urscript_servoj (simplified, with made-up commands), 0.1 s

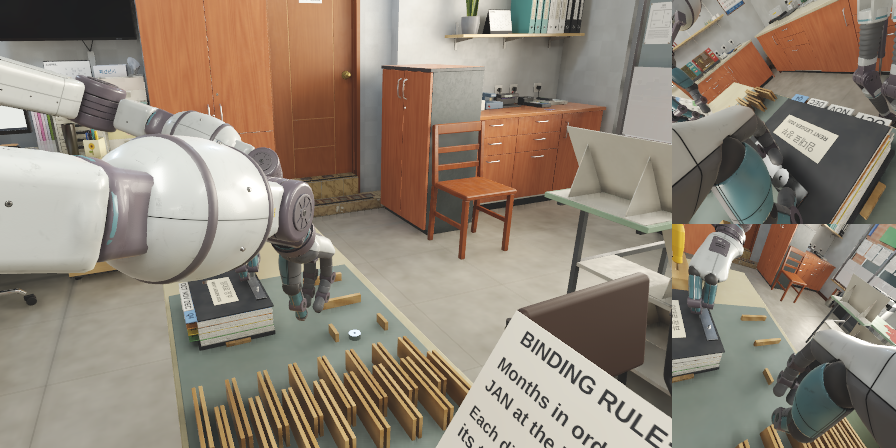R joints 89 20 -102 82 84 -34 3, 712 145 937, -3 6 -100, 48 87 3, 14, tips 21 41 153, 33 75 154, 9 75 154. L joints 58 65 -69 83 118 -67 -92, 572 409 866, -1 -6 -100, 7 100 -6, 21, tips 25 -28 134, 25 -84 135, 9 -54 83. Torso joints 559. Base. Camera 751 -589 1351, 2 94 -34, 100 -2 -2
right: servoj([1.5550, 0.3503, -1.7849, 1.4312, 1.4648, -0.5967, 0.0571])
right: rq_move(226)
right: set_thumb([0.021, 0.041, 0.153])
right: set_index([0.033, 0.075, 0.154])
right: set_middle([0.009, 0.075, 0.154])
left: servoj([1.0180, 1.1338, -1.2120, 1.4569, 2.0658, -1.1737, -1.6037])
left: rq_move(211)
left: set_thumb([0.025, -0.028, 0.134])
left: set_index([0.025, -0.084, 0.135])
left: set_middle([0.009, -0.054, 0.083])
set_torso([0.559])
set_base([0.000, 0.000, 0.0000])

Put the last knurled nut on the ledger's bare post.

right: set_index([0.033, 0.076, 0.154])
left: servoj([1.0238, 1.1374, -1.2092, 1.4650, 2.0640, -1.1788, -1.5938])
left: rq_move(213)
left: set_thumb([0.024, -0.029, 0.133])
left: set_index([0.025, -0.085, 0.135])
left: set_middle([0.009, -0.054, 0.091])
set_base([0.000, 0.000, 0.0002])
